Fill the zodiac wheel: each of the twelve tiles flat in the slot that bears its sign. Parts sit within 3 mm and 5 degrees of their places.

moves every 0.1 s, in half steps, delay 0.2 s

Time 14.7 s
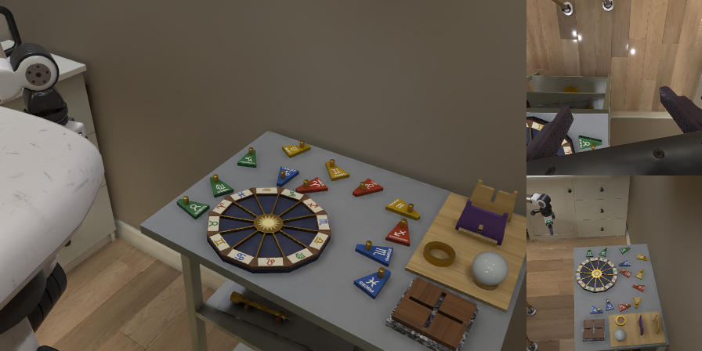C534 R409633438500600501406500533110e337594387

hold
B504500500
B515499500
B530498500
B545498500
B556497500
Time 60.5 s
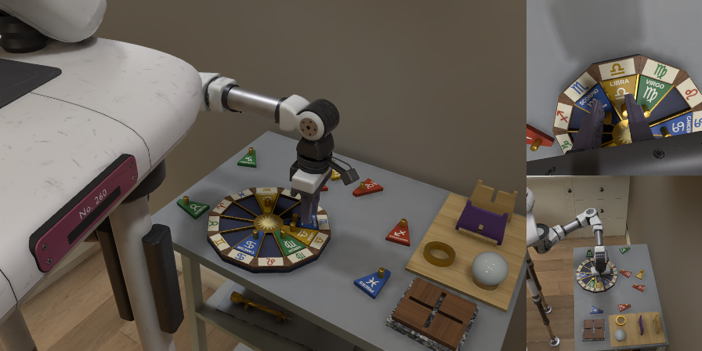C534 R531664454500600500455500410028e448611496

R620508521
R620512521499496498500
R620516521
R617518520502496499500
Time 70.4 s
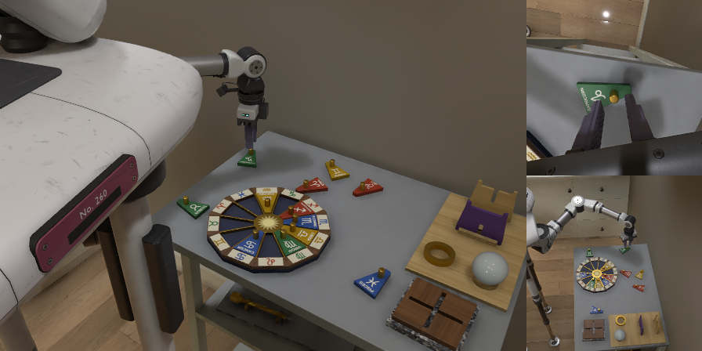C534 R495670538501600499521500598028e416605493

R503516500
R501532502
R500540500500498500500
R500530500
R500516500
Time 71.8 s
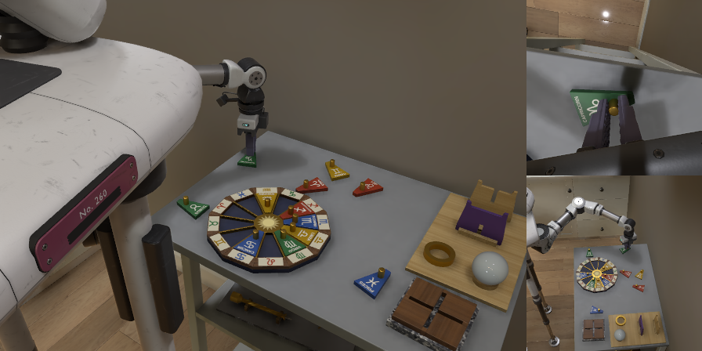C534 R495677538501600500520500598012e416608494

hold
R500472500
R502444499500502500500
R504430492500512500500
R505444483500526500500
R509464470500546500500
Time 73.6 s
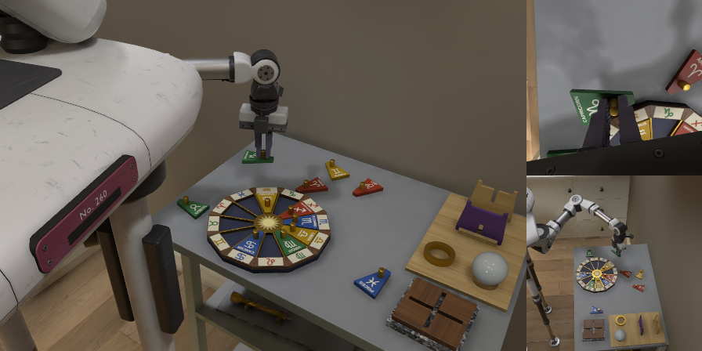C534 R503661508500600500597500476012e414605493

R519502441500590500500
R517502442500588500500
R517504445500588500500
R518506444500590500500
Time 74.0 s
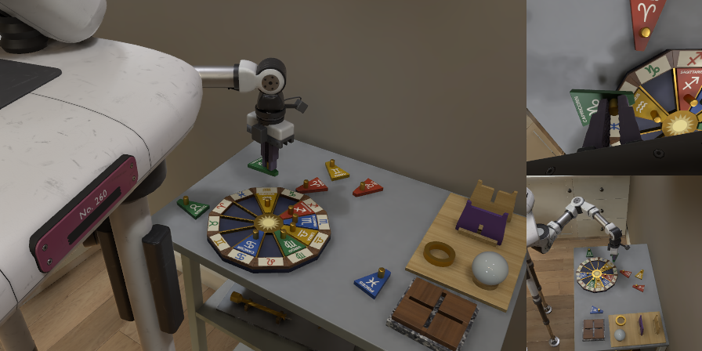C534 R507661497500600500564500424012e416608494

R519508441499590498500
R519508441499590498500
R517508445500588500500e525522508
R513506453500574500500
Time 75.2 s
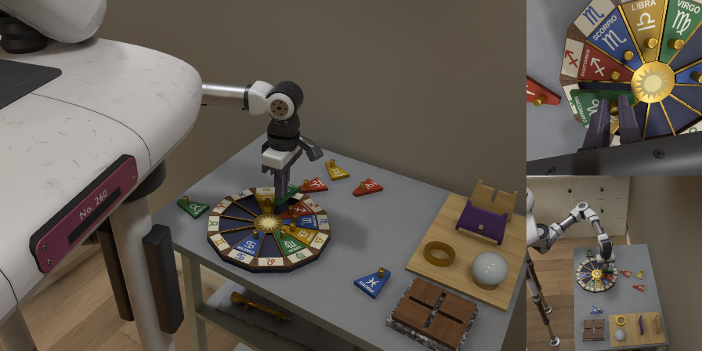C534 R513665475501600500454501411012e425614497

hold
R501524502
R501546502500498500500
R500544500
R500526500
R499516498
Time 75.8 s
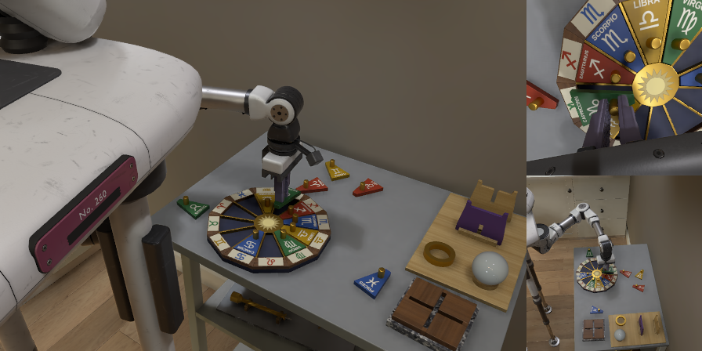C534 R514669475500600500454500411012e426616497

R499516498
R500514500
hold
hold
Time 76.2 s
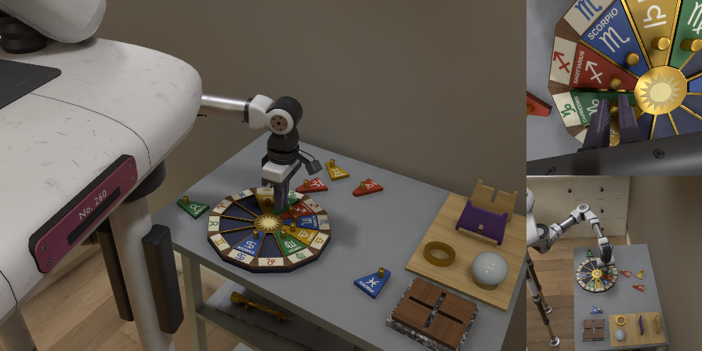C534 R513674475501600500454500411012e425619497

R500500500
hold
hold
hold
R500500500500500500516
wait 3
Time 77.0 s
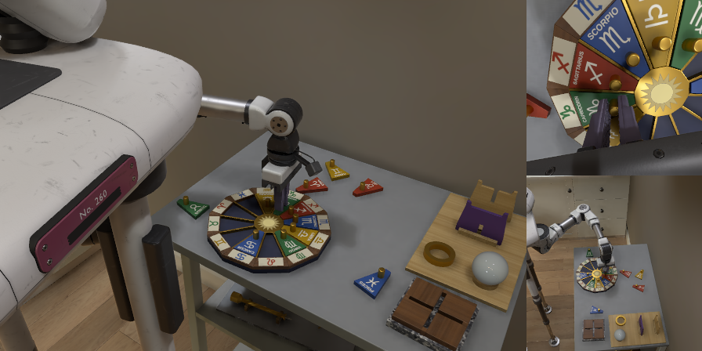C534 R513674475501600500454500411012e425619497

hold
hold
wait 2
R500480500
R503462503
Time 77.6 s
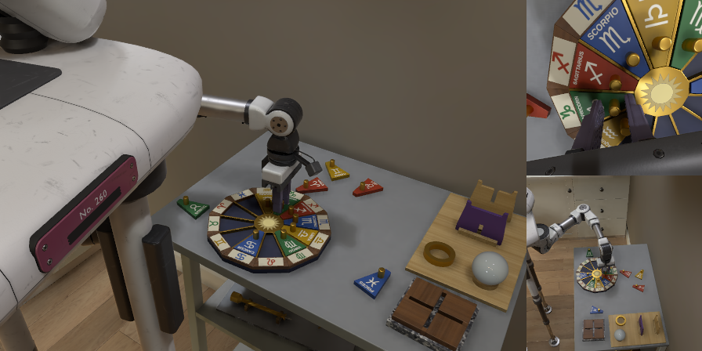C534 R513674475501600500454500411028e425619497

R511456514500494500500
R521466529500484500500
R537476552500474500500
R550484570500464500500
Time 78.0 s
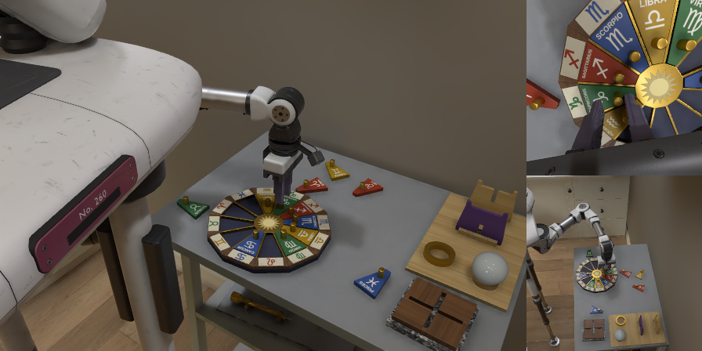C534 R515667476501600500457500410028e426616497

R562490586500458500500
R568494596500452500500
R571500600500450500500
R572508601502450499500
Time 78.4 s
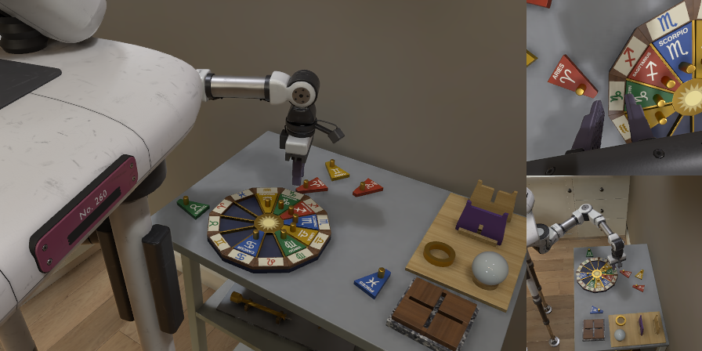C534 R525664491500600499481499402028e433613497

R572516601502450499500
R570520598502452499500
R560522586503458500500
R548520569503466500500
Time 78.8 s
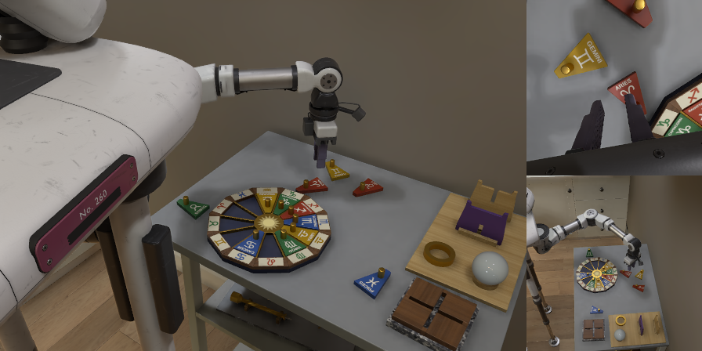C534 R540666511500600498516498401028e448613497

R531516544502478499500
R519510526502486499500
R507506512
hold
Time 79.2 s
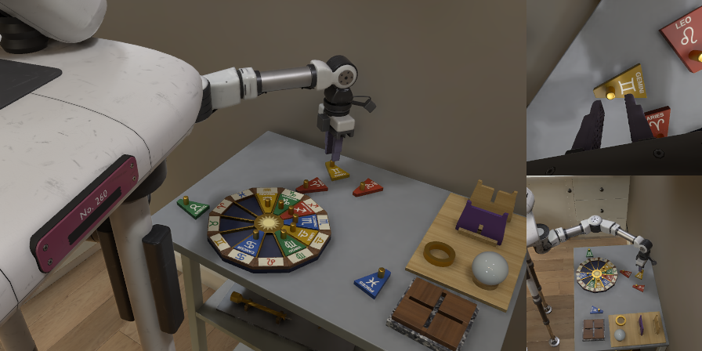C534 R548669522500600498536498407028e462615494

hold
hold
R500518500
R500534500
R500538500
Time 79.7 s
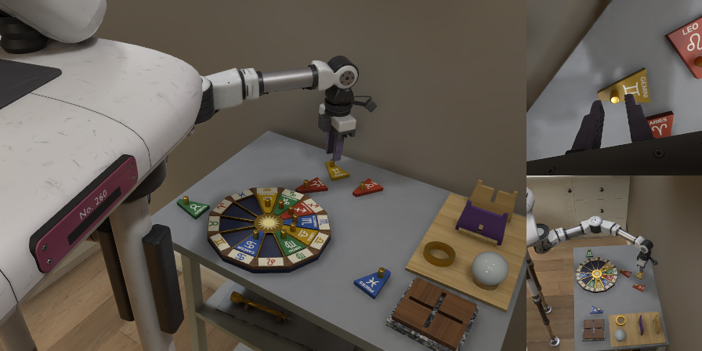C534 R549670523501600499538499407028e463616494

R500528500
R500516500
hold
hold
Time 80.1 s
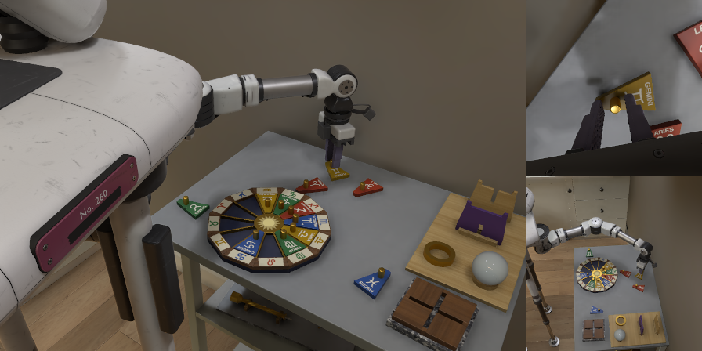C534 R549676523501600499538499407028e463619494

R500500500500498500473
hold
R500500500500500500500
hold
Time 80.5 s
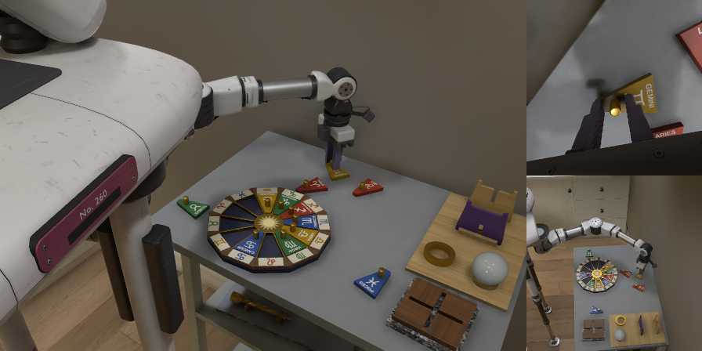C534 R549677524501600499538499407028e463619494

hold
hold
hold
hold
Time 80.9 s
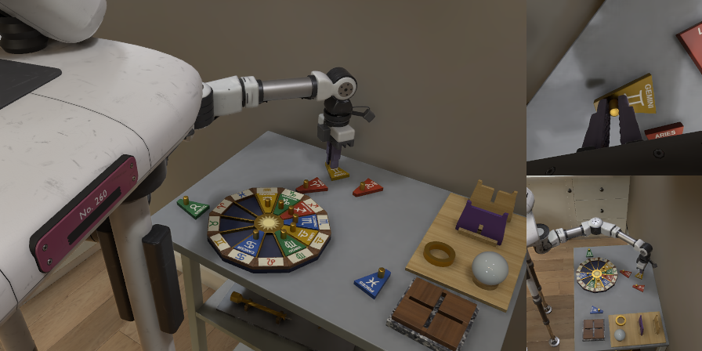C534 R549677524501600499538499407012e463619494

R500470500
R497442497
R490430485500508500500
R478444469500516500500
R458464449500530500500
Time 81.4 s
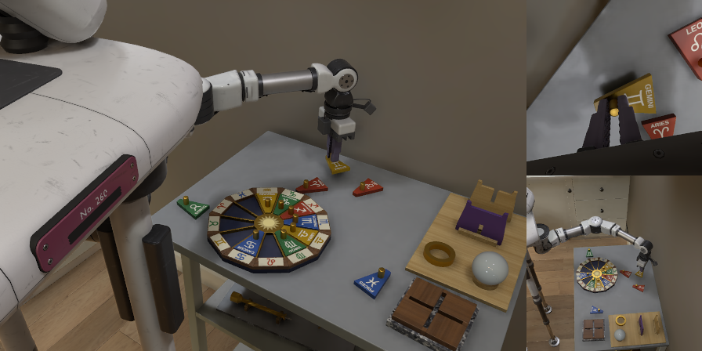C534 R549670523501600499538499407012e463616494

R445478429500540500500e425496515
R431488412498550501500e415500513
R426492403498556501500e414498508
R421494397498558501500e416498504
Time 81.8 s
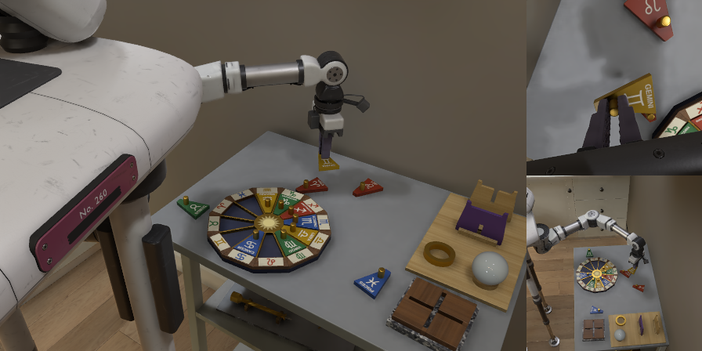C534 R540663512501600500516500401012e453612496

R421494397497558500500
R419498398496558501500
R419502398497560503500
R421504397498560501500
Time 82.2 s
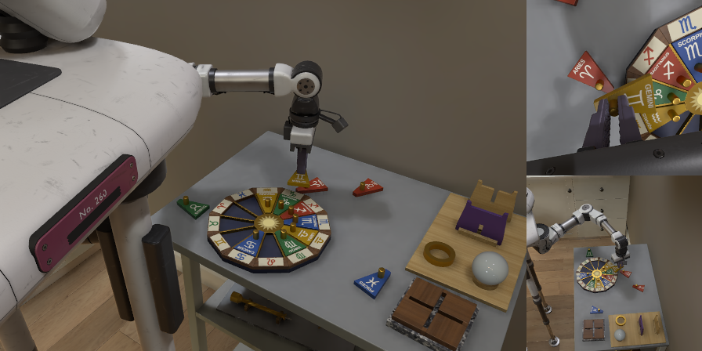C534 R524661492501600500476501403012e435612497

R421506397498558501500
R421508397498558501500e445520493
R423510400498558501500
R433512415498550501500
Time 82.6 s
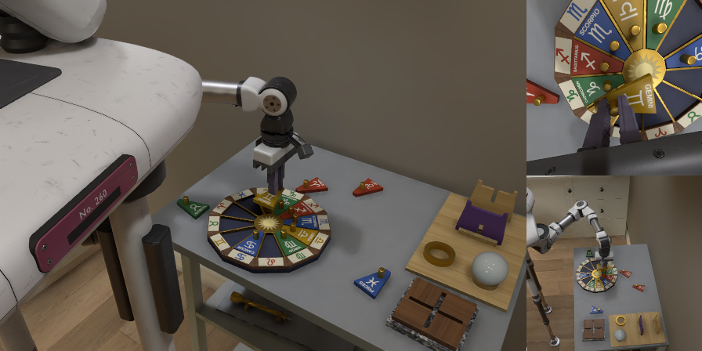C534 R508662472501600501440501420012e422613496

R448510434498538501500
R467508457498524501500
R481504474500514500500
R493502488
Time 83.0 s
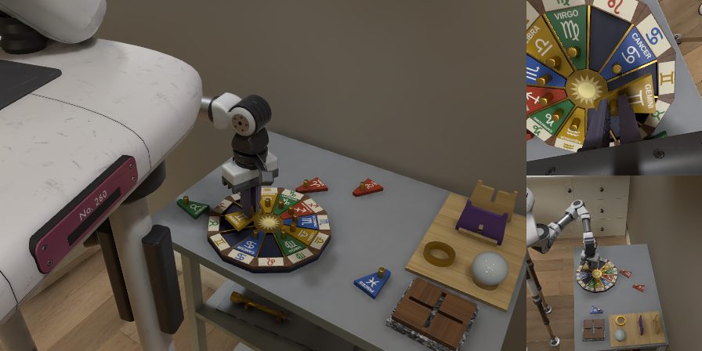C534 R495664457500600501418501443012e414616494

R496502495500504500500
R499502498
hold
hold
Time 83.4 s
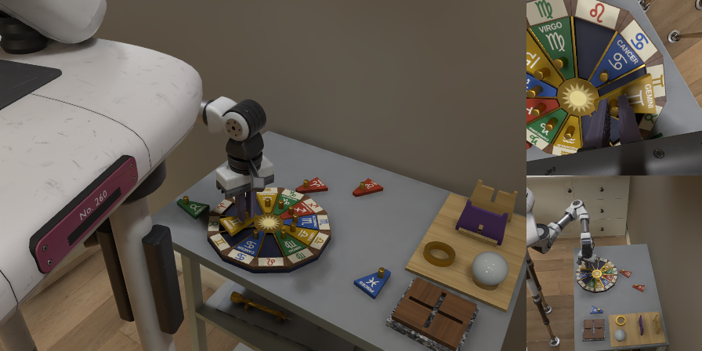C534 R494665454500600501415501447012e413617494

R500524500
R502544499
R500542497
R500524500499500498500
R500516500
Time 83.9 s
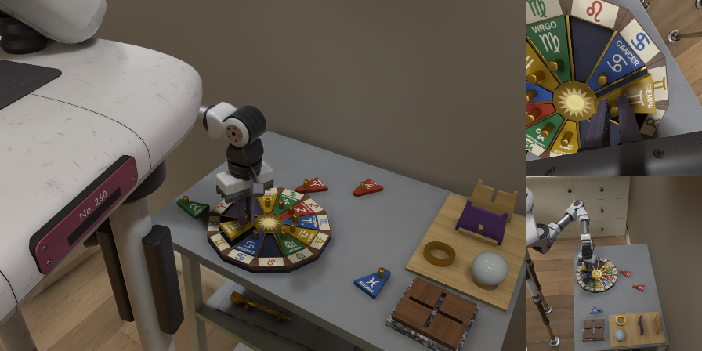C534 R494669454500600501415501447012e413619494

R500516500
R500512500
hold
hold
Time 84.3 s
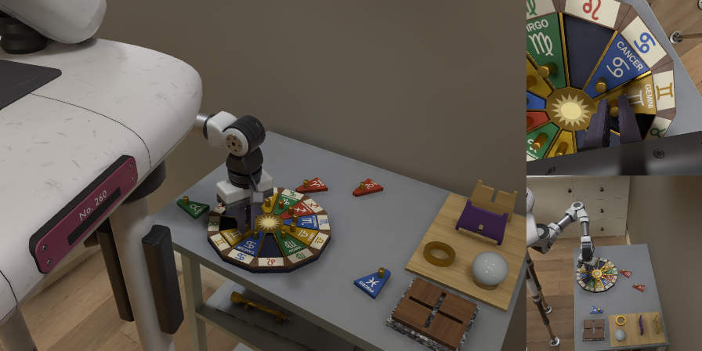C534 R494674454501600500415501447012e412622494

R500500500
hold
hold
hold
R500500500500500500516
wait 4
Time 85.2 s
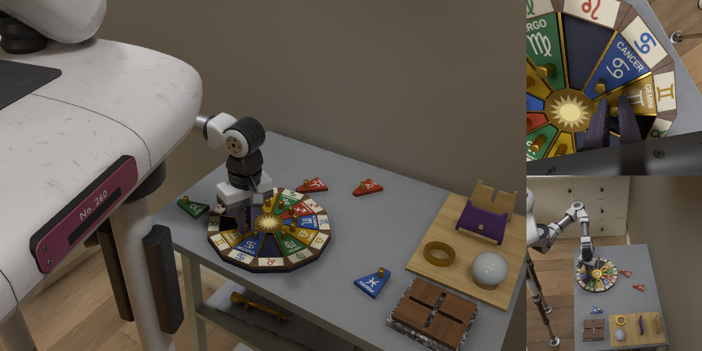C534 R494674454501600500415501447012e412622494

hold
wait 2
R500480500
R503462503
R510456512
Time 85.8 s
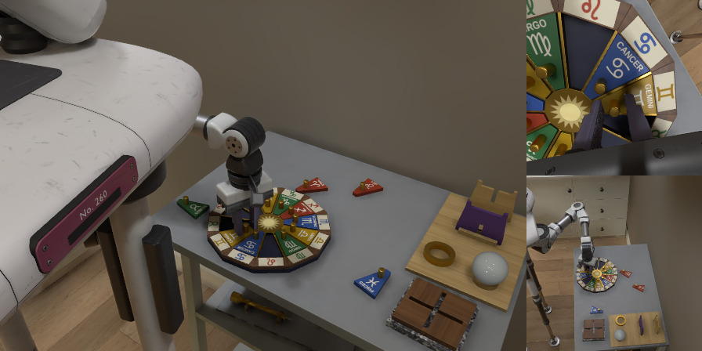C534 R494674454501600500415501447028e412622494

R520466528500502500500
R536476548500504500500
R552484566500504500500
R564490582500504500500
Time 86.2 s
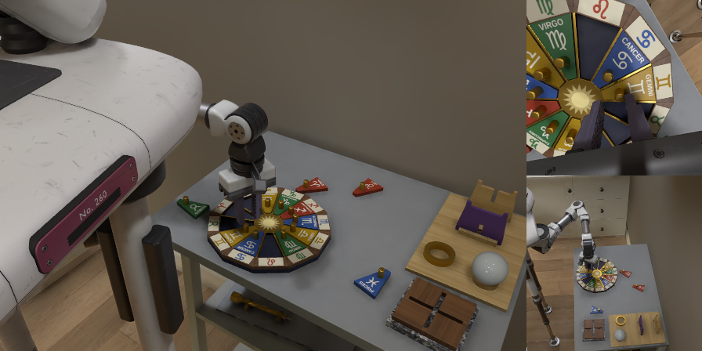C534 R496667456501600500415501447028e413618494

R571496590501506502500
R573502593501506502500
R573508593502506499500
R573514593502506499500
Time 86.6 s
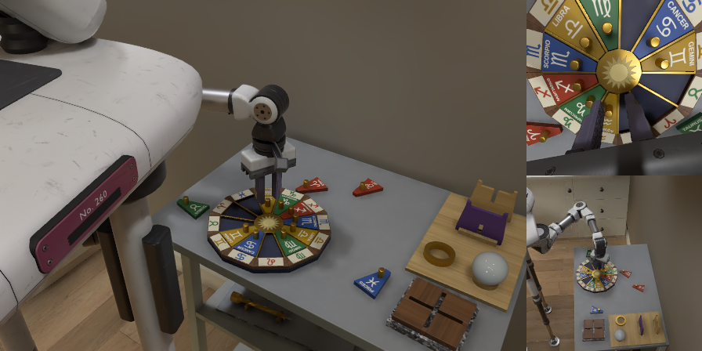C534 R508664471501600500413500450028e421617496

R571518590502506499500
R562520579
R549520563502504499500
R533516543e527514501
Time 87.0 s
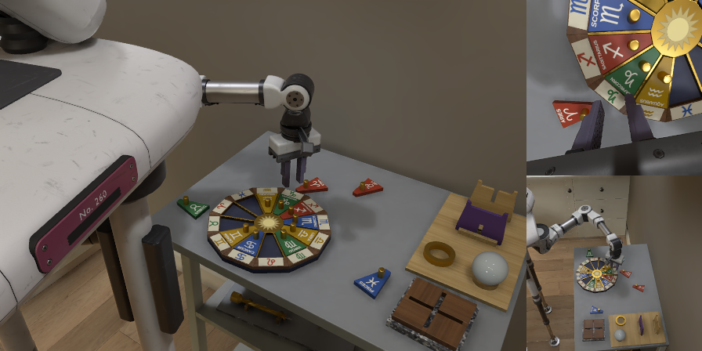C534 R522666489500600499411500454028e432618498

R519510523
R508506509
hold
hold
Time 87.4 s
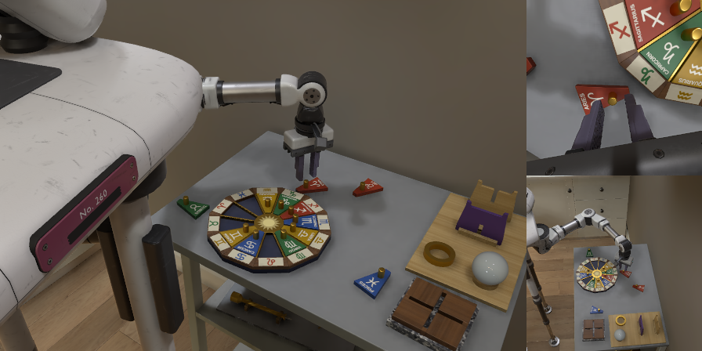C534 R530669499501600499410500455028e439620498

hold
R498516501
R497532503
R498538501
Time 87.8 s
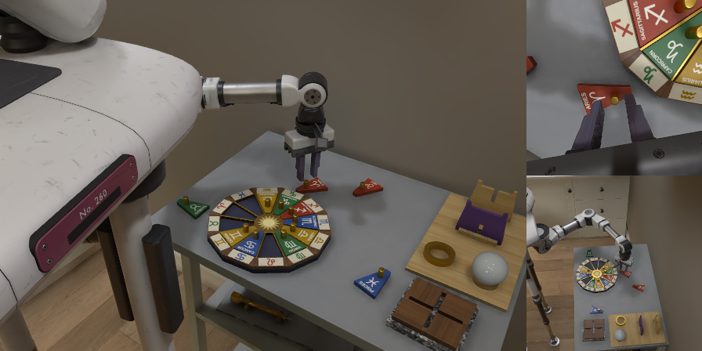C534 R530670499501600500410501456028e439620498

R500530500
R500516500
hold
hold
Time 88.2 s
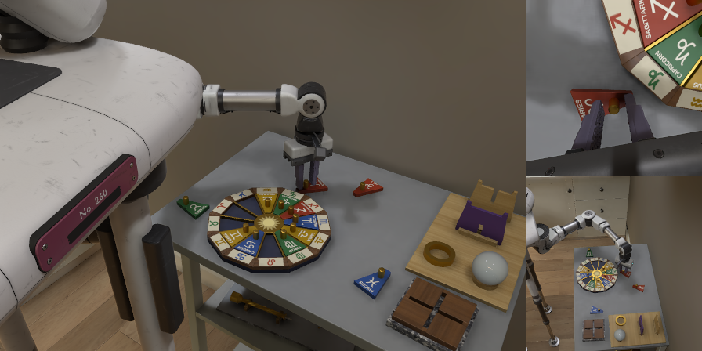C534 R530676500501600500410501455028e439623498

R500500500500500500473
hold
hold
hold
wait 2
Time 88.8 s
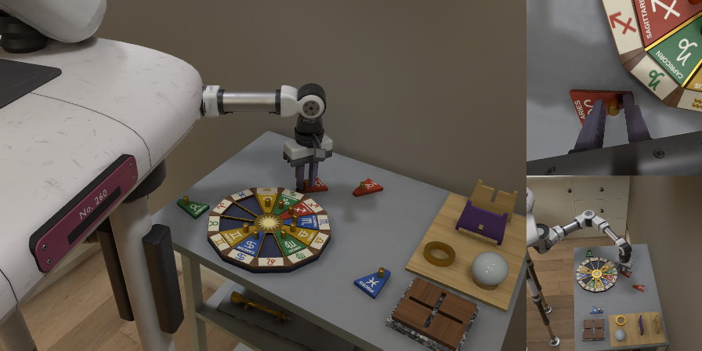C534 R530677500501600500410501455016e439623498

hold
hold
R500470500
R500442500500498500500
R493432495500488500500
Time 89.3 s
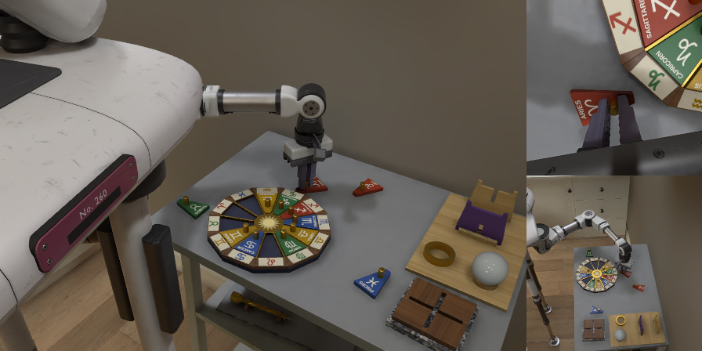C534 R530677500501600500410501455012e439623498

R486446486500474500500
R474464477500454500500
R462480469500436500500
R454488463500420500500
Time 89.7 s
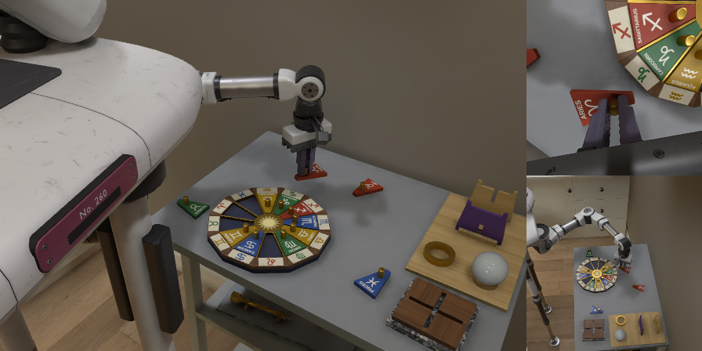C534 R528665498501600500416501445012e438617498

R449492456498412501500e451496496
R448494455497410500500e451492494
R448496455499410498500e447490492
R448498455500408500500
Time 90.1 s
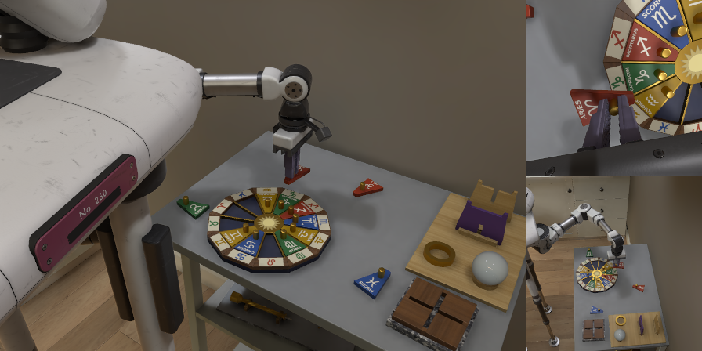C534 R518662490501600500458501409012e430614497

R448498455498408501500
R448502455498408501500
R448504455498408501500
R448508455500408500500
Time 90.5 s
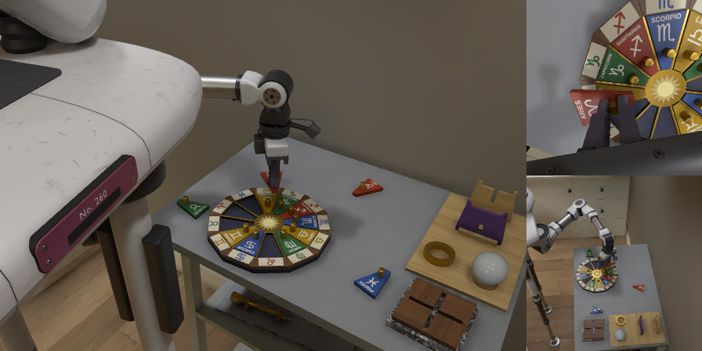C534 R508662481501600500519500402012e419612495

R449508456500410500500
R455508464500424500500
R467508473498440501500e470492488
R479506481498460501500
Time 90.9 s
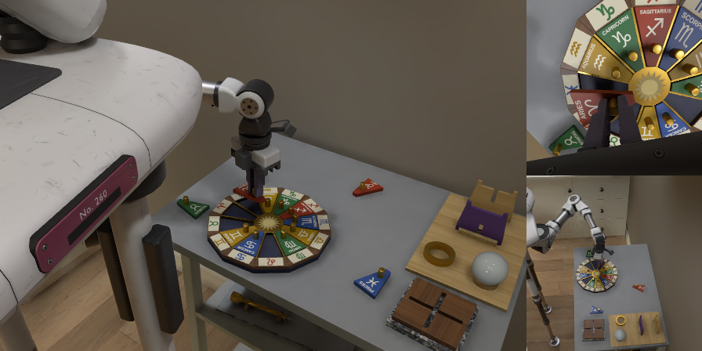C534 R497663473501600501573500432012e409607492

R488504489498476501500
R493502495
R496502498500496500500
hold
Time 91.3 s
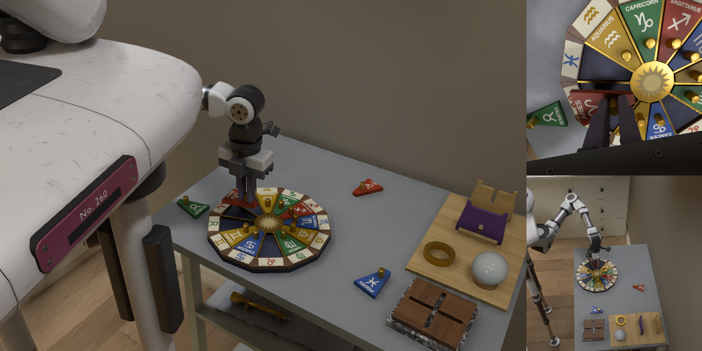C534 R493664469500600500588500452012e405606490

hold
hold
R500524500
R500546500
R502544499
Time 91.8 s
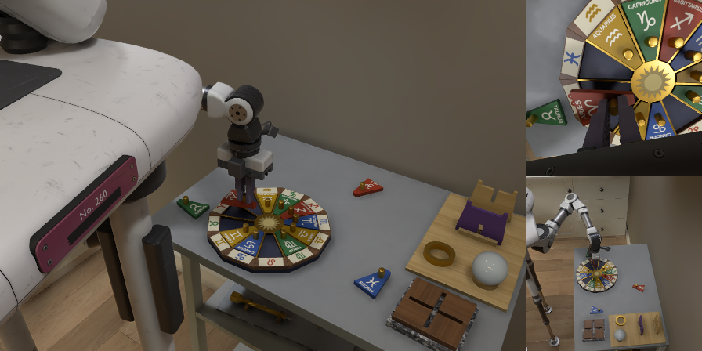C534 R493665469500600500588500453012e405606490

R502524499
R500516500
R500516500
R500512500
